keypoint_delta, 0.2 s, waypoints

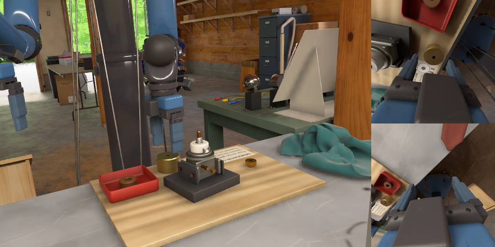R -398 153 647, 0 100 0, -99 0 11, 94. L -61 253 760, 0 100 0, -59 0 81, 74. Base. Camera 334, -2 26 97, 100 6 0

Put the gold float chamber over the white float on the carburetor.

R500500500 L499506502497501498502500501 B500500500
